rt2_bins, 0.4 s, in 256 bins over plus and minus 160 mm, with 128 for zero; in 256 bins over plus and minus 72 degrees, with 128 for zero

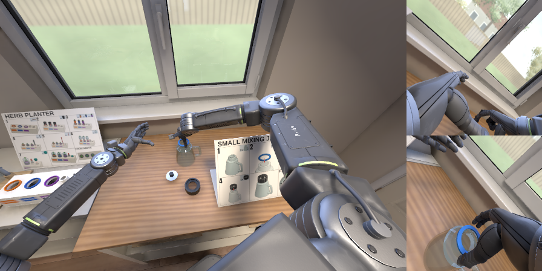R 605 -194 941, 0 0 -100, 100 -9 0, 67, tips 13 0 104, 20 79 105, 6 79 105, -8 34 56, -18 33 50. L 619 -64 1041, -6 -100 -7, -100 6 0, 81, tips 13 31 89, 18 -110 90, 4 -111 91, -10 -111 88, -25 -104 72. Base. Head -29 43. Camera 127 -42 1433, 64 -36 -68, -49 -87 0

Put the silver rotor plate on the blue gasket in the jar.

0 118 136 153 128 127 120 35 128 128 128 128 128 128 128 128 128 128 128 128 128 128 128 128 128 128 128 128 128 2 128 128 128 128 128 128 128 128 128 128 128 128 128 128 128 128 128 128 128 128
